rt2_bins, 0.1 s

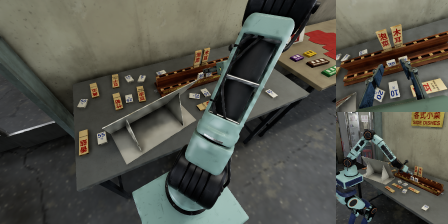R 478 -452 949, 76 -10 -64, -12 -99 1, 59. Base. Camera -15 99 1460, 53 -29 -80, -48 -88 0

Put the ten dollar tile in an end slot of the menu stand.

0 128 128 128 128 128 128 147 139 139 124
